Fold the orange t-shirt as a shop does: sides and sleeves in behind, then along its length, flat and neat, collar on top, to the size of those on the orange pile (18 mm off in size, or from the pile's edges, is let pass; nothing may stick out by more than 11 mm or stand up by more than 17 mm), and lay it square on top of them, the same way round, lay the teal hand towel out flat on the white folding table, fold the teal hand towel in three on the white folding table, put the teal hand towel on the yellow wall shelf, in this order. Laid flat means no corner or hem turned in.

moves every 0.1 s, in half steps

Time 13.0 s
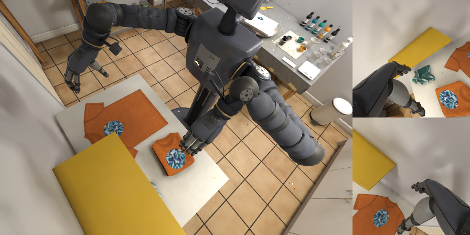C563 R438629339500600500425500434096t515488623i521606624m504606625r487607622l472604602e445619426 L533632292500600500575500567096t515512623i521394624m504394625r487393622l472396602e619615277

hold
E492500
E473501
R500500500 E444501
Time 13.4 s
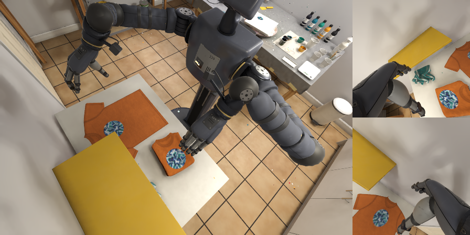C563 R438629339500600500425500434096t515488623i521606624m504606625r487607622l472604602e445619426 L533632292500600500575500567096t515512623i521394624m504394625r487393622l472396602e619615277

E412502
E383503
E361503
E348503
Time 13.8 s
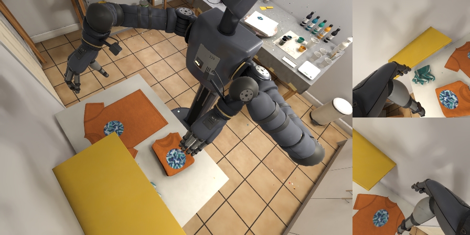C563 R438629339500600500425500434096t515488623i521606624m504606625r487607622l472604602e445619426 L533632292500600500575500567096t515512623i521394624m504394625r487393622l472396602e619615277

E344503
E349504
E363503
E385503
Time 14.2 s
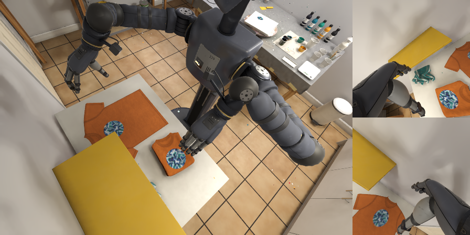C563 R438629339500600500425500434096t515488623i521606624m504606625r487607622l472604602e445619426 L533632292500600500575500567096t515512623i521394624m504394625r487393622l472396602e619615277

E414502
E448501
hold
hold
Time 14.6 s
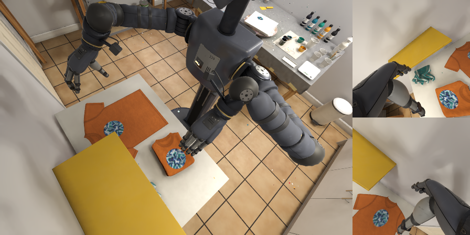C563 R438629339500600500425500434096t515488623i521606624m504606625r487607622l472604602e445619426 L533632292500600500575500567096t515512623i521394624m504394625r487393622l472396602e619615277

hold
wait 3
E501500
E513500
E537500
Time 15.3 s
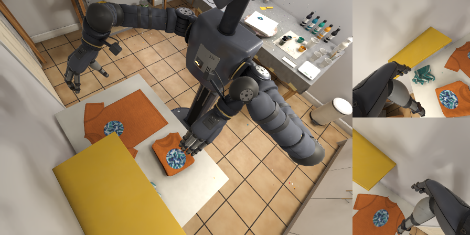C563 R438629339500600500425500434096t515488623i521606624m504606625r487607622l472604602e445619426 L533632292500600500575500567096t515512623i521394624m504394625r487393622l472396602e619615277

E568500
E600500
E626500
E644500
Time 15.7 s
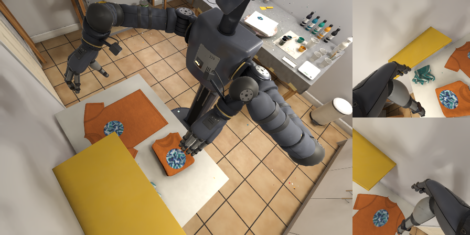C563 R438629339500600500425500434096t515488623i521606624m504606625r487607622l472604602e445619426 L533632292500600500575500567096t515512623i521394624m504394625r487393622l472396602e619615277

E653500
E651500
E639500
E618500
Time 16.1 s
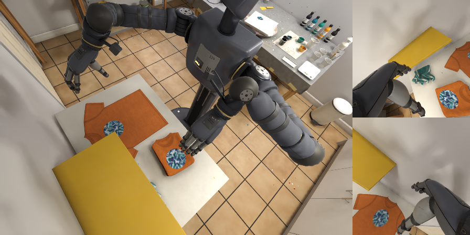C563 R438629339500600500425500434096t515488623i521606624m504606625r487607622l472604602e445619426 L533632292500600500575500567096t515512623i521394624m504394625r487393622l472396602e619615277

E588500
E553500
hold
hold
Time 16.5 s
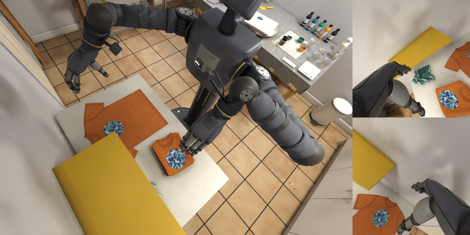C563 R438629339500600500425500434096t515488623i521606624m504606625r487607622l472604602e445619426 L533632292500600500575500567096t515512623i521394624m504394625r487393622l472396602e619615277

hold
hold
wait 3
B500500503
B500500510
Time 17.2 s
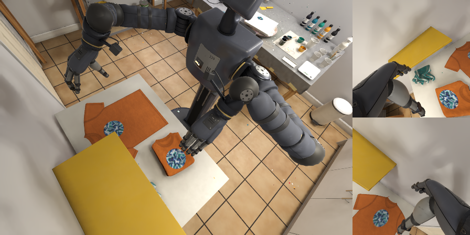C563 R439629338500600500426500433096t515488623i521606624m504606625r487607622l472604602e445619426 L534632292500600500574500567096t515512623i521394624m504394625r487393622l472396602e620615277

B500500518
B500500526
L504500498 B500500533
R503498497 B500500541
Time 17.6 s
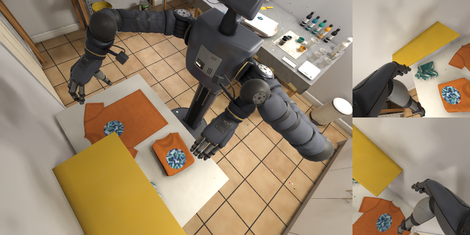C563 R444629329500600500430500428096t515488623i521606624m504606625r487607622l472604602e444619416 L542632289500600500569500572096t515512623i521394624m504394625r487393622l472396602e629615281

B500500547
B500500553
R503500500 L503500500 B500500558
B500500564
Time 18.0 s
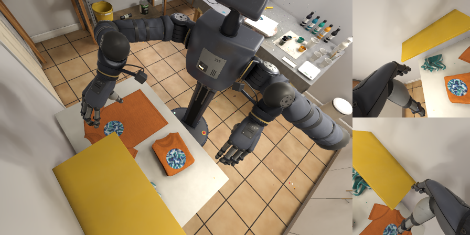C563 R461629306500600500445500417096t515488623i521606624m504606625r487607622l472604602e445619395 L565632285500600500555500583096t515512623i521394624m504394625r487393622l472396602e649615291

R502500499 B500500568
R502500499 B500500572
B500500576
B500500579
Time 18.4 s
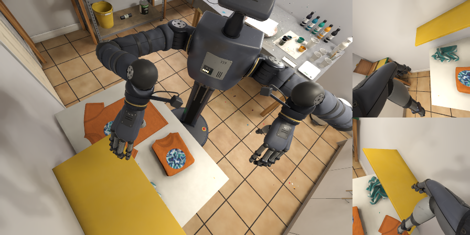C563 R487630283500600500465500406096t515488623i521606624m504606625r487607622l472604602e452619367 L593632286500600500535500594096t515512623i521394624m504394625r487393622l472396602e674615309

R503498501 B500500581
L503498501 B500500583
B500500584
B500500583
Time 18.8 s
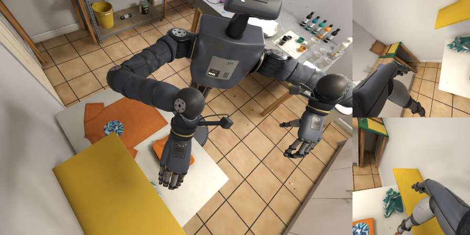C563 R523629265500600500489500401096t515488623i521606624m504606625r487607622l472604602e467619337 L624632294500600500511500599096t515512623i521394624m504394625r487393622l472396602e696615337

B500500582
B500500581
B500500579
B500500576
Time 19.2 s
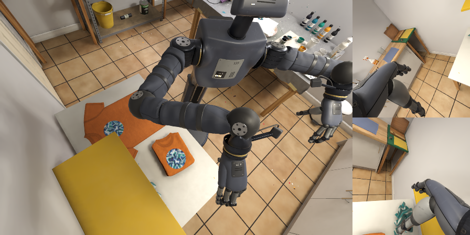C563 R555629256500600500511500401096t515488623i521606624m504606625r487607622l472604602e488619312 L648632307500600500489500599096t515512623i521394624m504394625r487393622l472396602e710615368

B500500572
B500500568
B500500563
R496500501 B500500558
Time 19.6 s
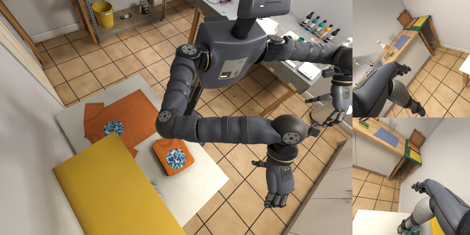C563 R591629256500600500533500406096t515488623i521606624m504606625r487607622l472604602e510619296 L670632326500600500467500594096t515512623i521394624m504394625r487393622l472396602e716615397

L496500499 B500500552
B500500545
R498500499 B500500538
B500500532
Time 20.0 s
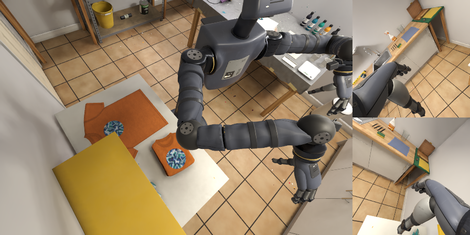C563 R611629259500600500545500411096t515488623i521606624m504606625r487607622l472604602e527619288 L680632339500600500455500589096t515512623i521394624m504394625r487393622l472396602e716615417

B500500525
B500500517
R496500500 L497500498 B500500509
B498500503
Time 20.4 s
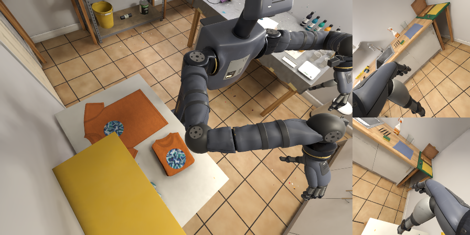C563 R617629261500600500549500413096t515488623i521606624m504606625r487607622l472604602e534619285 L683632344500600500451500587096t515512623i521394624m504394625r487393622l472396602e716615424

R497500498 B491500500
B480500499
B469500499
L495494513 B459500500
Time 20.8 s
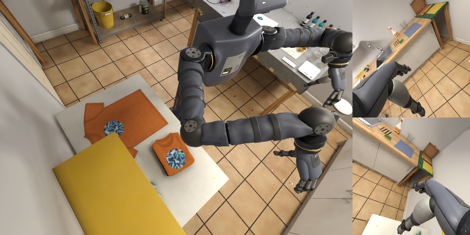C563 R613630268500600501549501413096t515488623i521606624m504606625r487607622l472604602e530619292 L678632351500600501451499587096t515512623i521394624m504394625r487393622l472396602e712615431

B451500500
B444500500
B439500500
B435500500
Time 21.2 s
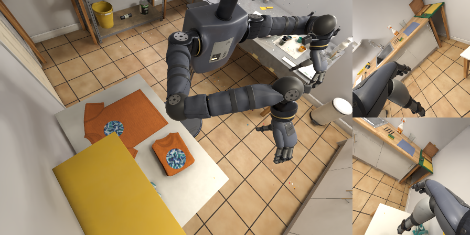C563 R600630291500600500549500413096t515488623i521606624m504606625r487607622l472604602e518619313 L666632374500600500451500587096t515512623i521394624m504394625r487393622l472396602e700615452

B434500500
B435500501
B437500501
B441500500
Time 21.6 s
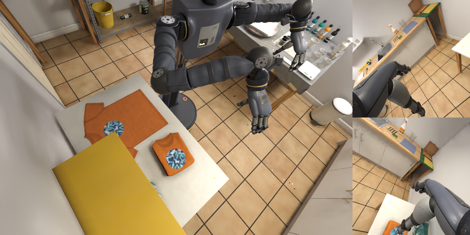C563 R586629316500600500549500413096t515488623i521606624m504606625r487607622l472604602e504619337 L651631399500600500451500587096t515512623i521394624m504394625r487393622l472396602e686615477

B447500500
B454500500
B463500500
B473500500
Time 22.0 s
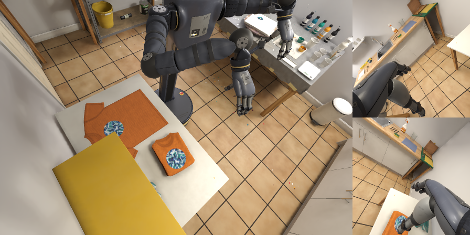C563 R576629333500600500549500413096t515488623i521606624m504606625r487607622l472604602e494619355 L642631416500600500451500587096t515512623i521394624m504394625r487393622l472396602e676615495

B484500500
hold
B500500497
B501500493
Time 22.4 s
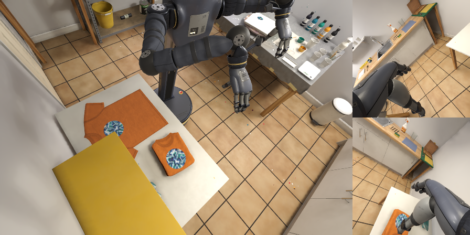C563 R575629334500600500549500413096t515488623i521606624m504606625r487607622l472604602e492619359 L641632417500600500451500587096t515512623i521394624m504394625r487393622l472396602e674615498

B501500489
B500500486
B500500485
B500500485
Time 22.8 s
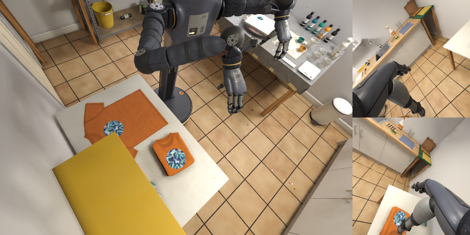C563 R568629333500600500545500411096t515488623i521606624m504606625r487607622l472604602e487619361 L638631413500600500455500589096t515512623i521394624m504394625r487393622l472396602e675615492

B500500487
B500500489
B500500492
hold
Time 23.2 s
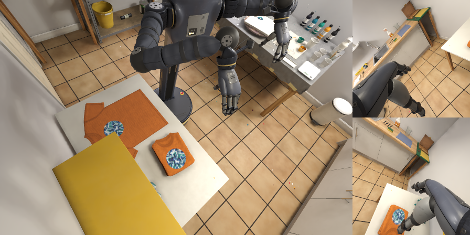C563 R564629331500600500543500410096t515488623i521606624m504606625r487607622l472604602e483619362 L636632409500600500457500590096t515512623i521394624m504394625r487393622l472396602e675615488

hold
hold
hold
hold
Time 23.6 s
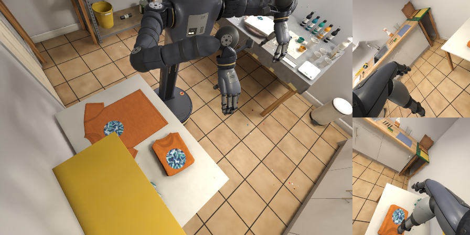C563 R564629331500600500543500410096t515488623i521606624m504606625r487607622l472604602e483619362 L636632409500600500457500590096t515512623i521394624m504394625r487393622l472396602e675615487

hold
hold
hold
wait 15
R500506500 L500506500
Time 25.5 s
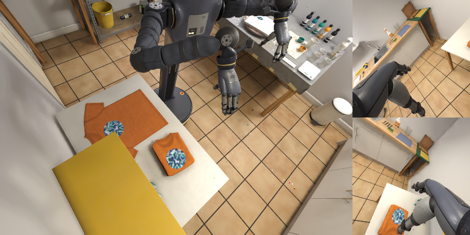C563 R564629331500600500543500410096t515488623i521606624m504606625r487607622l472604602e483619362 L636632409500600500457500590096t515512623i521394624m504394625r487393622l472396602e675615488

R500518500e500518500 L500518500e500518500
R500532500e500534500 L500532500e500534500
R500544500e500544500 L500544500e500544500
R500552500e498548499 L500552500e501548503
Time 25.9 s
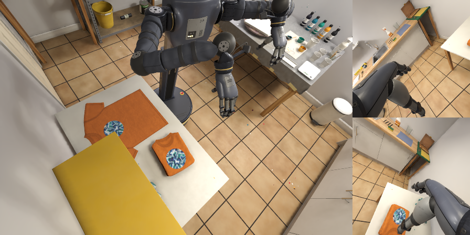C563 R564636331500600500543500410096t515488623i521606624m504606625r487607622l472604602e483626362 L636638409500600500457500590096t515512623i521394624m504394625r487393622l472396602e675622488

R500550500e498546499 L500548500e501544503
R500540500e498540499 L500540500e500540500
R499534502e500536500 L499536502e500536500
R499532502e500534500 L499534502e500534500
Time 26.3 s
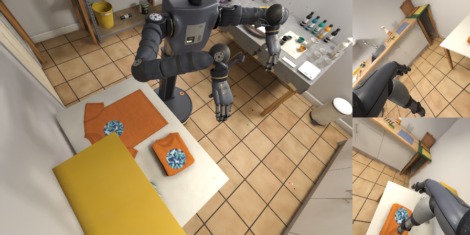C563 R564646331500600500543500410096t515488623i521606624m504606625r487607622l472604602e482635362 L636648409500600500457500590096t515512623i521394624m504394625r487393622l472396602e675631488

R500532500e500532500 L500530500e500532500
R500536500e500534500 L500534500e500534500
R500532500e500534500 L500534500e500534500
R500530500e500532500 L500532500e500534500
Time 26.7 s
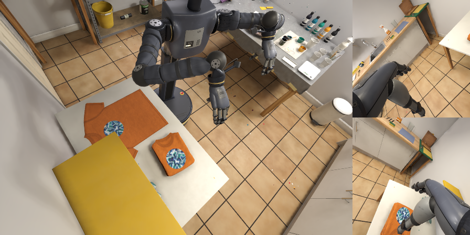C563 R564653331500600500543500410096t515488623i521606624m504606625r487607622l472604602e482642362 L636656409500600500457500590096t515512623i521394624m504394625r487393622l472396602e675638488

R500534500e500534500 L500534500e500534500
R499532502e500534500 L500530500e500534500
R500520500e504526502 L500520500e499528497
hold
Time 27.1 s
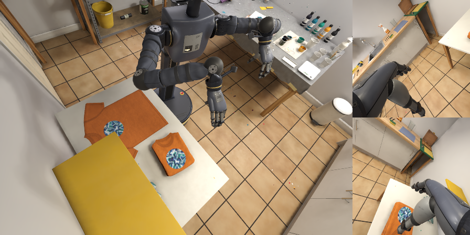C563 R564659331500600500543500410096t515488623i521606624m504606625r487607622l472604602e483649362 L636661409500600500457500590096t515512623i521394624m504394625r487393622l472396602e675645488

hold
R499498502
hold
hold
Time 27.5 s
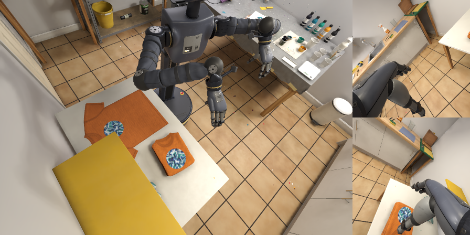C563 R564659332500600500543500410096t515488623i521606624m504606625r487607622l472604602e483649362 L636662409500600500457500590096t515512623i521394624m504394625r487393622l472396602e675645488

B504500500
B515500500
B531500500
L504504491 B543500500
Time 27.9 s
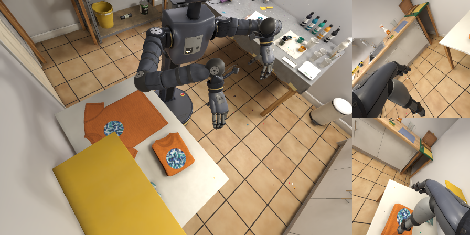C563 R566658327500600499543499410096t515488623i521606624m504606625r487607622l472604602e486649356 L638661405500600499457501590096t515512623i521394624m504394625r487393622l472396602e678645482

B548500500
B545500500
B534500500
B518500500
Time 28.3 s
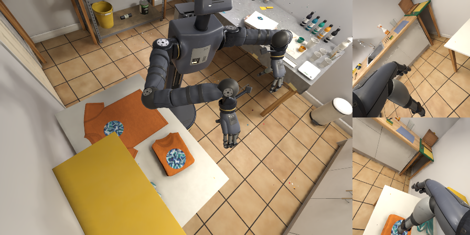C563 R576660307499600501543501410096t515488623i521606624m504606625r487607622l472604602e494649339 L647662385500600501457499590096t515512623i521394624m504394625r487393622l472396602e685645465

B504500497
B498500491
B497500482
B498500472
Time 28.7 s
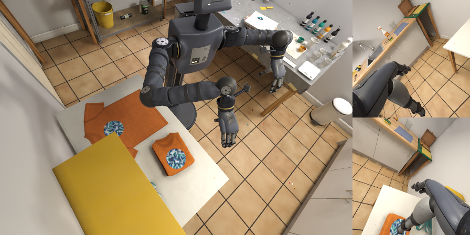C563 R571658309500600500540500409096t515488623i521606624m504606625r487607622l472604602e491649340 L645661385500600500460500591096t515512623i521394624m504394625r487393622l472396602e686645461

R500508489 L501504487 B498500464
B497500457
R495498502 B496500450
B495500443
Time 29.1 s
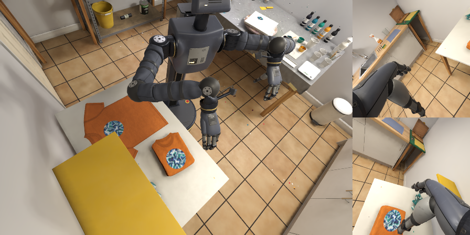C563 R551660306500600500528500404096t515488623i521606624m504606625r487607622l472604602e475649349 L634662372500600500471500596096t515512623i521394624m504394625r487393622l472396602e684645444

B495500437
B495500431
R499502496 L499502496 B495500427
B494500424
